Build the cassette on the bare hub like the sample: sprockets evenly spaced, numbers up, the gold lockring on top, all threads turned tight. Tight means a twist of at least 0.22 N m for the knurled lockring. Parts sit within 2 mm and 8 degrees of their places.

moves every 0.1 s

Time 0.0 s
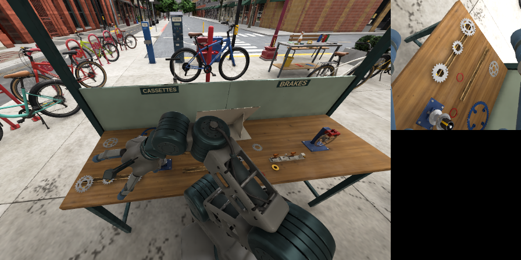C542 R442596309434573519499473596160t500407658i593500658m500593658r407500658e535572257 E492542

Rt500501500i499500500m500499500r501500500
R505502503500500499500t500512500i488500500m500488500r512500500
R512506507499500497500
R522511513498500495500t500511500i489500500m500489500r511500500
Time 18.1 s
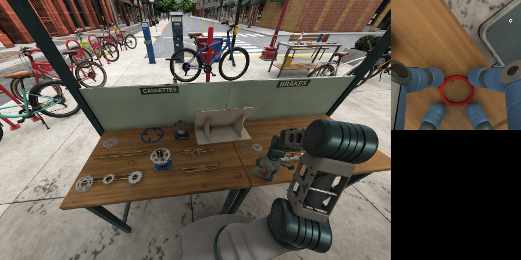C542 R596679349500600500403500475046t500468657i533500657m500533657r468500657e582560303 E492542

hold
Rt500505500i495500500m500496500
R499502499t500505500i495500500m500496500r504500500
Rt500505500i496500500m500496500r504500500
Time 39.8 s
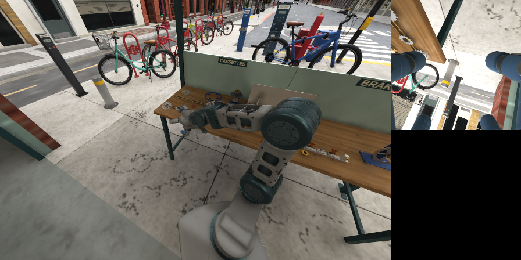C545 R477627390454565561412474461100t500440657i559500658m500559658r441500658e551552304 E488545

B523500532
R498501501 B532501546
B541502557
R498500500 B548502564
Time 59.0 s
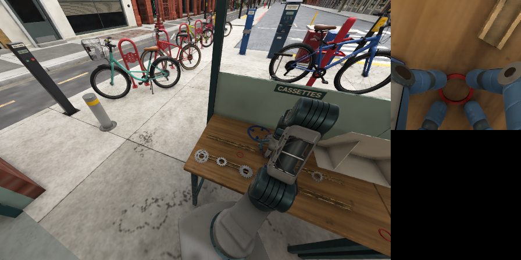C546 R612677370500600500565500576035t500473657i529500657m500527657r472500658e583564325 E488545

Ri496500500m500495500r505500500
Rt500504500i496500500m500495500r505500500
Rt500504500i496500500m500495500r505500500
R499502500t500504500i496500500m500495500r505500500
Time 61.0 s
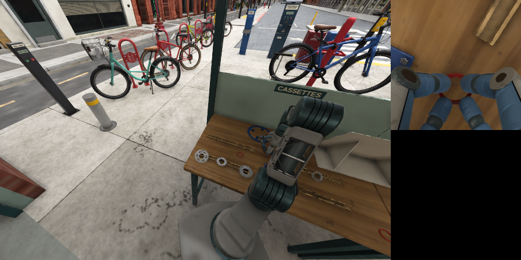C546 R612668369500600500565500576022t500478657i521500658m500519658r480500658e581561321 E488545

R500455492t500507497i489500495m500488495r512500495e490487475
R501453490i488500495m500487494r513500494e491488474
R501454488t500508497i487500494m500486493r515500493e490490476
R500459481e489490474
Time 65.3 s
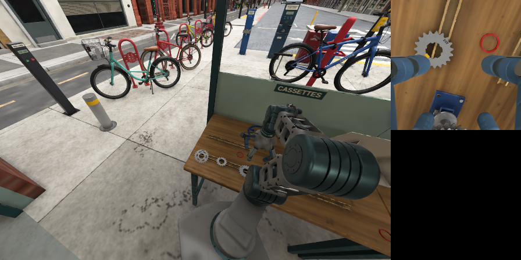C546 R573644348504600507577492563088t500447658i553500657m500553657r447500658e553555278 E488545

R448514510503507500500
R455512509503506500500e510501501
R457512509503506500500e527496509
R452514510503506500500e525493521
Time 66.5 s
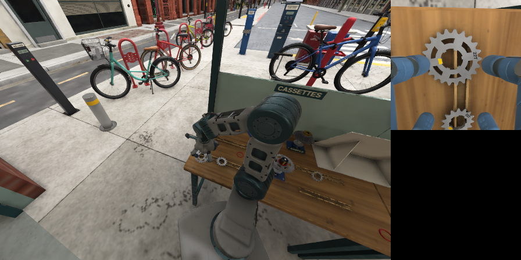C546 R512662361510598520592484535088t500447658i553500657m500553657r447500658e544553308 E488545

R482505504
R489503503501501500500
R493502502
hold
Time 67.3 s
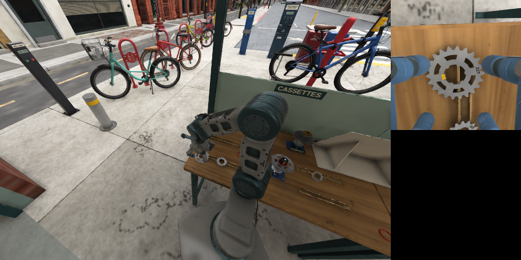C546 R506663362510597521593483532088t500447658i553500657m500553657r447500658e538553311 E488545

R501508501501500501500
R501515503
R502519504
R502520504
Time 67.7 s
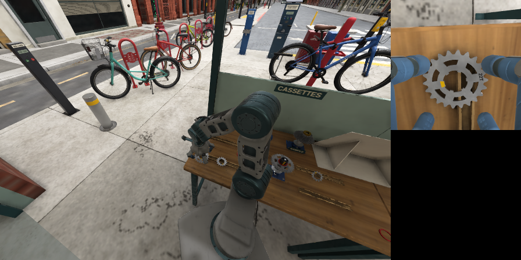C546 R506669363509597522593484532088t500447658i553500657m500553657r447500658e535554314 E488545

R502517503
R501513503
R500509502
R500505501
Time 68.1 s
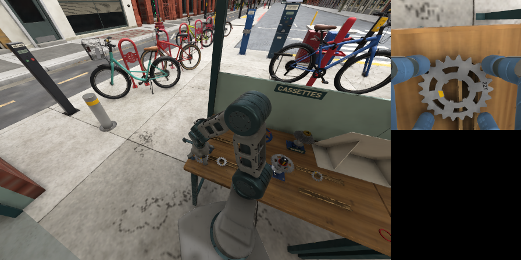C546 R506675364509597522593484532088t500447658i553500657m500553657r447500657e532556317 E488545

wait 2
Rt500502500i498500500m500498500r502500500
Rt500512500i488500500m500488500r512500500
hold
Rt500512500i493500500m500488500r512500500
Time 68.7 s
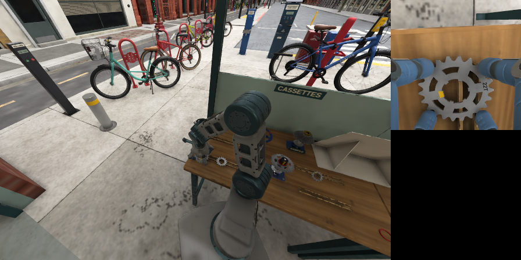C546 R506675365509597522593484532074t500454658i547500658m500547658r453500658e532556318 E488545

Rt500513500i504500500m500503500r512500500
Rt500502499i498500499m500498499r502500499
Rt500505498i492500498m500492498r507500498
Rt500506497i485500497m500485497r512500496
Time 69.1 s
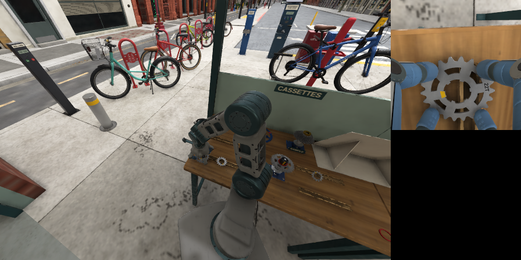C546 R506675364509597522593484532069t500458658i546500657m500547657r456500658e532556318 E488545

R502502501t500508498i486500497m500485497r513500497
Rt500508498
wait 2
R502498501
R503492501
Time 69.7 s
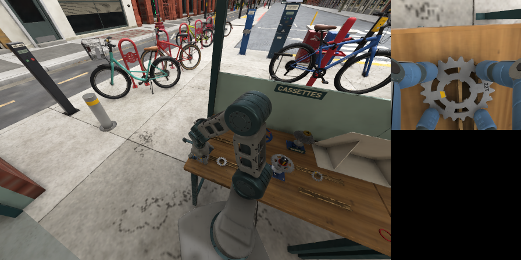C546 R506675364510597522593484532069t500458657i544500657m500546658r456500658e532556317 E488545

R508483499499501501500
R516477496
R532477492498502501500
R546479490497502502500
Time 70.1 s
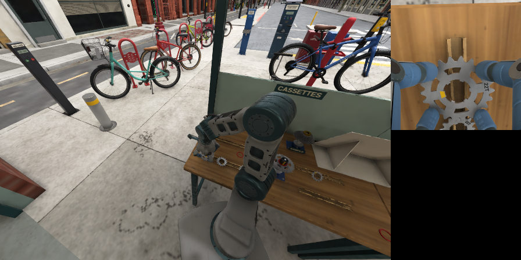C546 R516665362508598520594486530069t500458657i544500657m500546658r456500658e542553310 E488545

R554481488496502502500e547497468
R556481487496503502500
R556481486497503502500
R555481487497503502500
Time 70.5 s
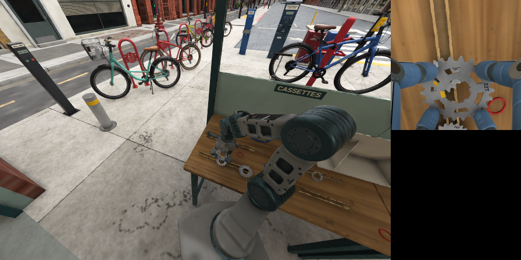C546 R540657357505599515596491527069t500458657i544500657m500546658r456500658e560552296 E488545

R555481488496503501500
R556481488496503501500
R555481488496502501500
R555481487497502501500
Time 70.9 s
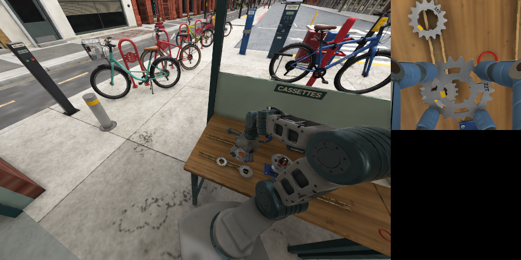C546 R563649351504599510597494524069t500458657i544500657m500546658r456500658e567552282 E488545

R556481487497503501500
R556481487496503501500e508499489
R556482488496503501500
R556485488497503501500
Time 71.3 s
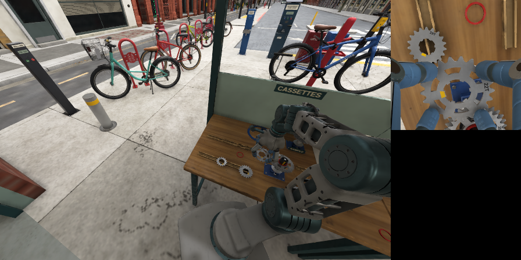C546 R587641346501600505598498521069t500458657i544500657m500546658r456500658e570552277 E488545

R555489488497503501500
R553493488496503501500
R545499489497502501500
R534504492498501500500
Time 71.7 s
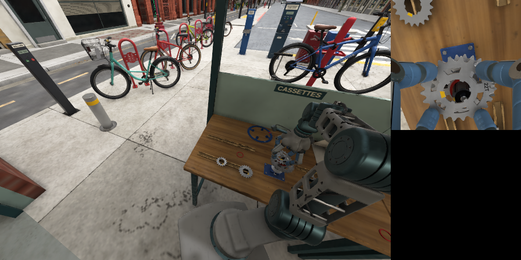C546 R608640340499600500598501518069t500458657i544500657m500546658r456500658e575552279 E488545

R520507496
R511508498
R504507499
R501504500
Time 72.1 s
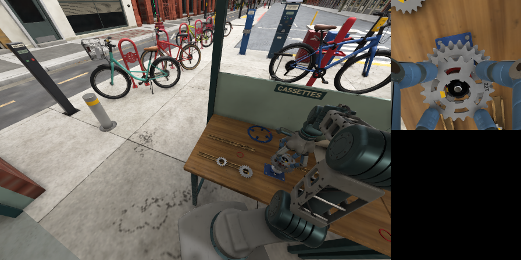C546 R612642339500600500598500517069t500458657i544500657m500546658r456500658e577553281 E488545

hold
hold
R499500500
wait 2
R500502500
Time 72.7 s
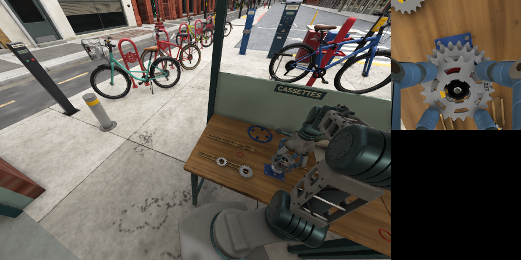C546 R612643340500600500598500518069t500458657i544500657m500546658r456500658e577553282 E488545

R500503500
R500504500
R500504500
R500503500
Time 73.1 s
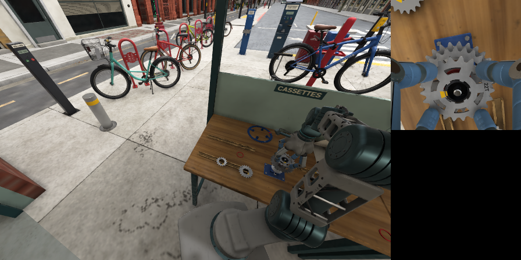C546 R612644340500600500598500517069t500458657i544500657m500546658r456500658e578553282 E488545

R500503500
R500504500
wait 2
R500502500
R500501500
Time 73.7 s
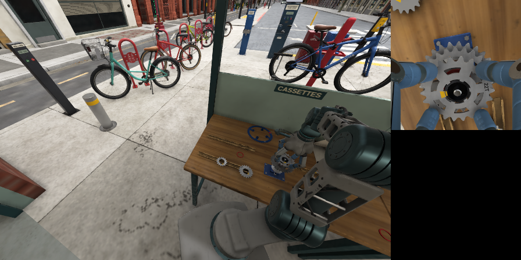C546 R612644340501600500598499517069t500458657i544500657m500546658r456500658e578553282 E488545

R501501500
hold
hold
R500501500
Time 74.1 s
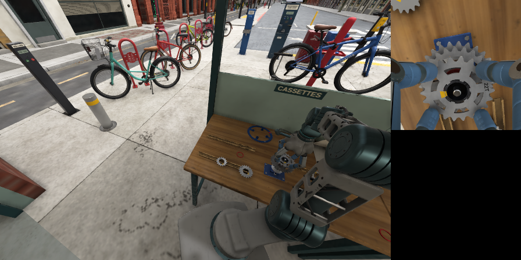C546 R612645340500600500598500518069t500458657i544500657m500546658r456500658e578553282 E488545

R499501500
hold
R500501500
hold
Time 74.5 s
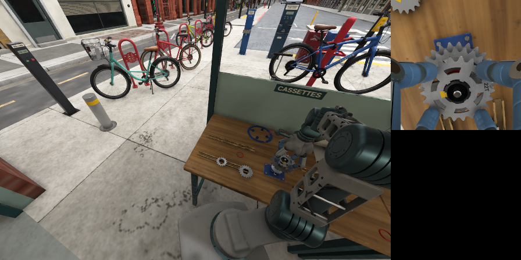C546 R612645340500600500598500518069t500458657i544500657m500546658r456500658e578553282 E488545

hold
hold
R500502500
R500505500
R500508500
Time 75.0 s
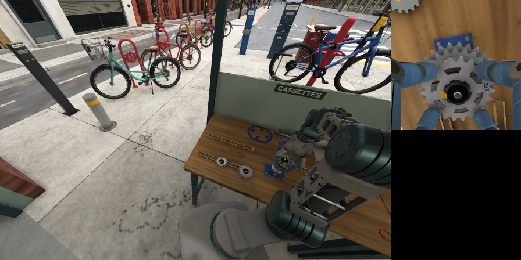C546 R612646340500600500598500517069t500458657i544500657m500546658r456500658e578553283 E488545

R500509500
R499508500
R500505500
R500503500
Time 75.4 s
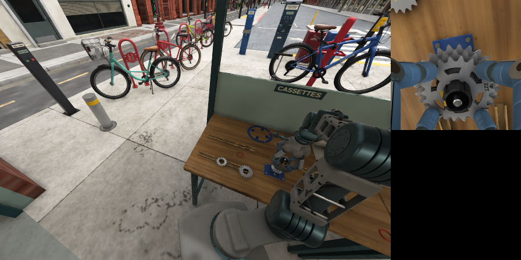C546 R612650340500600500598500518069t500458657i544500657m500546658r456500658e579553284 E488545

R500502500
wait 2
Rt500507498i488500497m500486497r512500497
Rt500501499i495500499m500493499r505500499
Rt500495500i502500500m500500499r498500500
Rt500493500i505500500m500503500r495500500
Rr494500500
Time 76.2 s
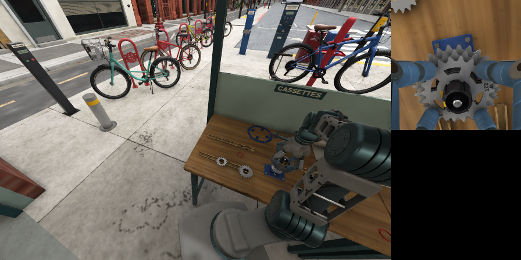C546 R612650340500600500598500517073t500454657i545500657m500546657r455500657e579553284 E488545

Ri506500500m500504500r494500500
Rr495500500
Ri501500500m500503500r496500500
R500497500
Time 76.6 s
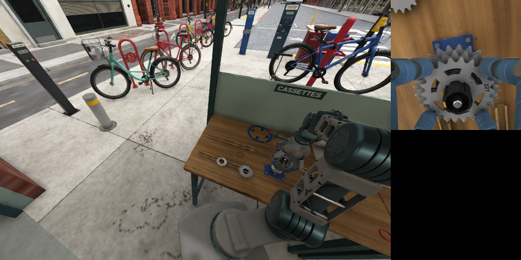C546 R612650340500600500598500518079t500451657i550500657m500549657r450500657e579553284 E488545

R500490500r501500500
R497480502
R493472505m500499500
R483476512t500511500i489500500m500488500r511500500
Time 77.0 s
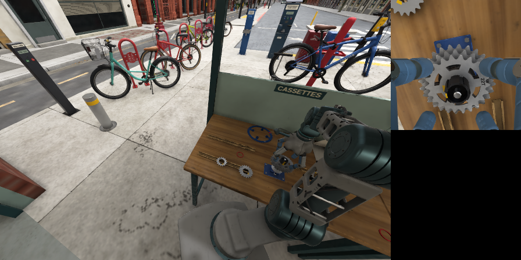C546 R611643341500600500598500518080t500451657i550500657m500550657r450500657e577553282 E488545

R470489522r512500500e495500506
R461503528t500512500i489500500m500488500r512500500
R460514529t500501500i497500500m500497500r504500500
R462523527t500503499i495500499m500495499r505500499
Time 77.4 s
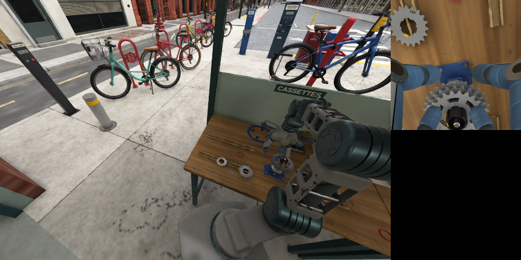C546 R599641349500600500598500517057t500463657i539500657m500538657r461500657e574553287 E488545

R464528526t500504500i496500500m500496500r504500500
R466530524t500504500r504500500
R466531524t500503501i497500501m500497501r503500501
R468529522t500501500i498500500m500498500r503500500
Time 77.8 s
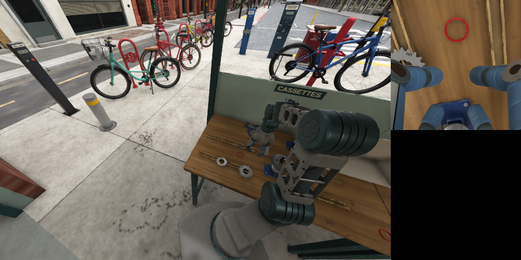C546 R582655361500600499598500517049t500466657i535500657m500534657r466500657e572554300 E488545

R473525520t500505499i492500498m500492498r508500498
R479520516t500501500i499500500m500499500r501500500
R484515512
R489510508t500498501m500503501
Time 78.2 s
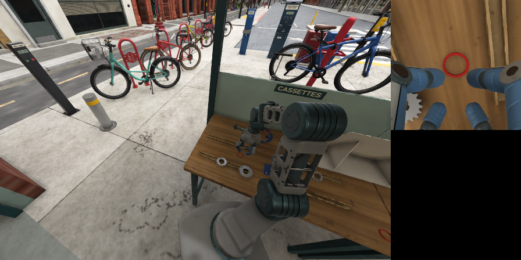C546 R572664368500600499598500517044t500468657i532500657m500531657r469500657e568557310 E488545

R493506505
R496503502
hold
hold
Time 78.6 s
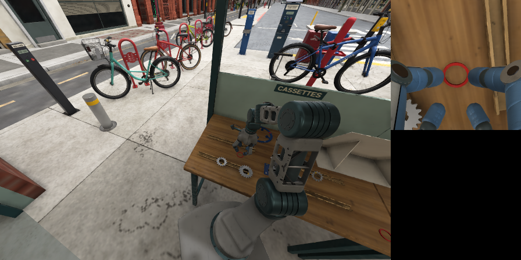C546 R570666370500600500598500517046t500467658i533500657m500533657r468500657e568557312 E488545

hold
R501507500
R500515500
R500520500
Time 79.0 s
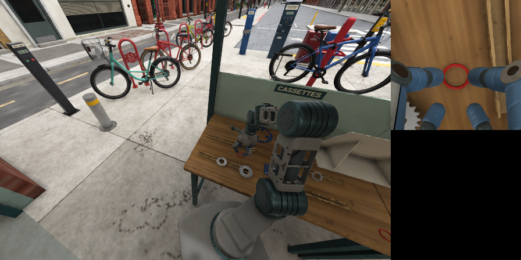C546 R570668370500600500598500517046t500467658i533500657m500533657r468500657e568558314 E488545

R500522500
R500519500
R500514500
R500509500
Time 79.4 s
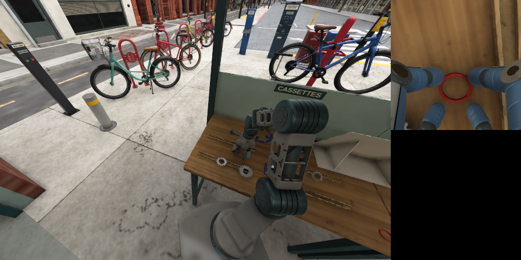C546 R570676370500600500598500517046t500467658i533500657m500533657r468500657e568561319 E488545

R500506500
hold
Rt500505500i496500500m500495500r505500500
hold
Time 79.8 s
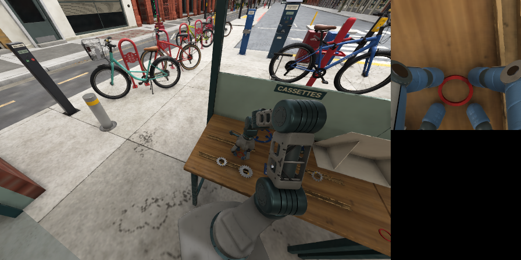C546 R570677370500600500598500518046t500468658i533500657m500532657r468500657e568561320 E488545

Rt500505500i496500500r505500500
Rt500505500i496500500m500495500r505500500
Rt500505500i496500500m500495500r505500500
Rt500506500i496500500r505500500
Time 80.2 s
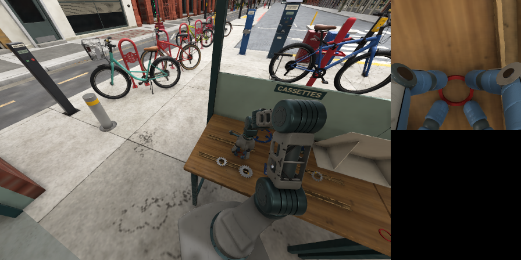C546 R570677370500600500598500518034t500474658i527500657m500526657r474500657e568561320 E488545

Rt500506500i496500500m500495500r505500500
Rt500506500i496500500m500495500r505500500
Rt500506500i495500500m500495500r506500500
Rt500505500m500495500r506500500
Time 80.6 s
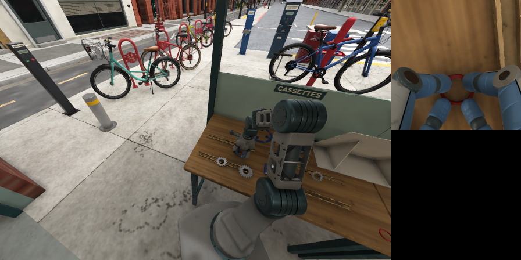C546 R570677370500600500598500518024t500479658i523500657m500522658r479500658e568561320 E488545

Rt500500499i495500500m500499500r506500500
Rt500503498i498500499m500497499r503500499
Rt500507497i493500497m500492496r507500496
Rt500510496i488500494m500488494r511500494
Rt500511495i487500493m500486493r513500493
Ri487500494
Rm500486494
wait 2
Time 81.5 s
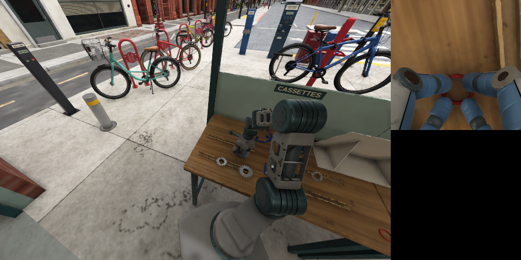C546 R570677370500600500598500517023t500480658i523500658m500522658r480500658e568561320 E488545

R500499500
R501494499
R505483497
R510473493
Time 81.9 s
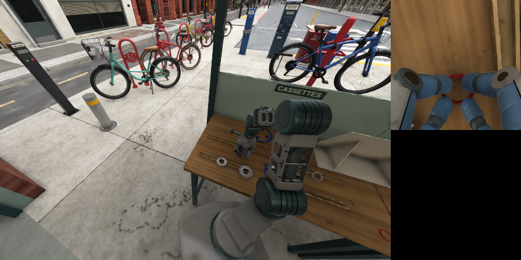C546 R571672369500600500598500518022t500481657i522500657m500522658r481500657e568559317 E488545

R518468487
R525466482e511491464
R529466479
R530466478
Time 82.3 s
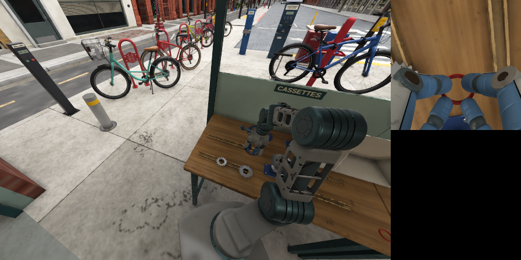C546 R582658362500600501598500518022t500481657i522500657m500522658r481500657e572555303 E488545

R529467479
R530468479
R531469478
R532471478
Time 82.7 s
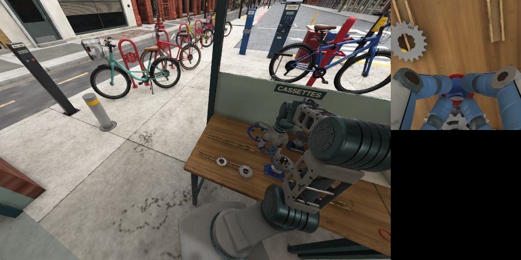C546 R595644352500600501598500518022t500481657i522500657m500522658r481500657e574553290 E488545

R534477476
R536484474
R533494476
R527501481
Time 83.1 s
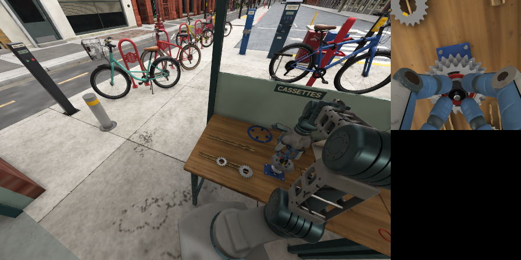C546 R607639343500600500598500518022t500481657i522500657m500522658r481500657e575553282 E488545

R517507488
R509509494
R504508497
R501505499
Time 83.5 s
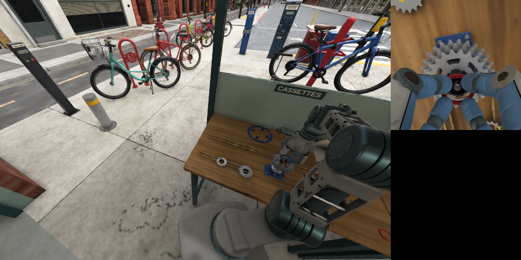C546 R613642339500600500598500518022t500481657i522500657m500522658r481500657e577553281 E488545

hold
hold
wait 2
R500501500
R500503500
